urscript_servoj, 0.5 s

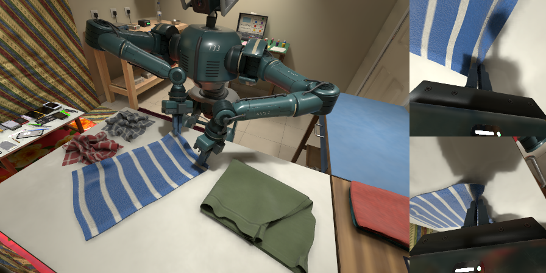R joints 106 14 -109 123 -109 68 60, 360 23 807, 35 16 -92, -78 59 -19, 5. L joints 90 53 -98 113 88 -69 -47, 436 168 780, 9 -22 -97, -95 28 -15, 5. Torso joints 253. Base. Camera 889 336 1275, -73 -27 -62, -40 91 7
servoj([1.8430, 0.2454, -1.8997, 2.1536, -1.9031, 1.1807, 1.0486]) # right
rq_move(245) # right
servoj([1.5689, 0.9186, -1.7190, 1.9777, 1.5339, -1.1961, -0.8144]) # left
rq_move(243) # left
set_torso([0.253])
set_base([0.000, 0.000, 0.0000])

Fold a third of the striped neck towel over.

servoj([1.9144, 0.2987, -1.8758, 2.1535, -1.7942, 1.1497, 0.8406]) # right
rq_move(244) # right
servoj([1.6423, 0.9488, -1.6587, 2.0235, 1.5919, -1.2617, -0.7952]) # left
rq_move(242) # left
set_base([0.000, 0.000, 0.0001])
